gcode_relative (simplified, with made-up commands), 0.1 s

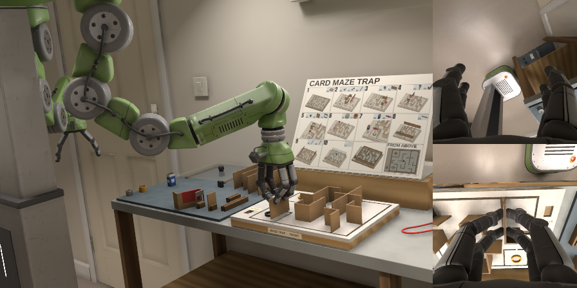R 356 -442 84, 0 1 -100, -1 100 1, 0, tips 18 -6 146, 18 7 146, -18 6 146, -18 -7 146. L 341 467 137, 0 0 -100, 83 -55 0, 126, tips 18 74 147, 18 -74 147, -18 -74 147, -18 74 147. Base. Camera -624 -1189 462, 71 68 -18, 68 -73 -10

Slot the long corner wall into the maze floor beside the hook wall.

T1 G91 G1 X0.9 Y-0.6 Z-0.4
